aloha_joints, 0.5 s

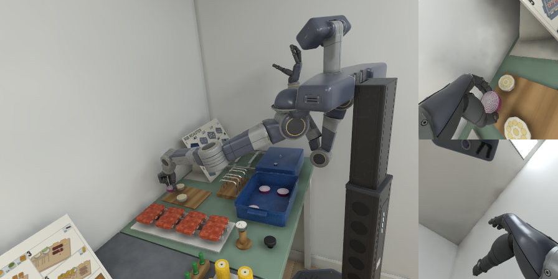R joints -35 18 25 133 -8 25 12, 334 -154 630, 66 14 74, -70 -27 67, 96, tips 15 -12 123, 21 106 124, 4 106 125, -13 107 122, -28 104 102. L joints 48 74 -92 40 97 -42 -27, 661 415 65, 0 0 -100, -98 20 0, 49, tips 15 -14 124, 24 -78 125, 6 -79 125, -10 -40 60, -21 -39 55. Torso joints 686. Base. Camera -374 971 694, 73 -60 -33, -66 -74 -13
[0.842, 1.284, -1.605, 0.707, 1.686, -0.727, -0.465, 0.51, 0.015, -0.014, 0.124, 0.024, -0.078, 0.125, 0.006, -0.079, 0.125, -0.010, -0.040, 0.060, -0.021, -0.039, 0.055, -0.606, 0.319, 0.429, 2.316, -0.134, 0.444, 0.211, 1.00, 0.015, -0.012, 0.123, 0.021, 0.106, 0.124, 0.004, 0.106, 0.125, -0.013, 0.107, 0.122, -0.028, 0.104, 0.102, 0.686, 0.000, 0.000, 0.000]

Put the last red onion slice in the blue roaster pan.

[1.009, 1.369, -1.620, 0.991, 1.710, -0.823, -0.476, 0.36, 0.016, -0.029, 0.122, 0.023, -0.071, 0.125, 0.006, -0.071, 0.123, -0.010, -0.041, 0.057, -0.021, -0.040, 0.052, -0.603, 0.322, 0.427, 2.314, -0.136, 0.442, 0.215, 1.00, 0.015, -0.012, 0.123, 0.021, 0.106, 0.124, 0.004, 0.106, 0.125, -0.013, 0.107, 0.122, -0.028, 0.104, 0.102, 0.685, 0.000, 0.000, 0.000]
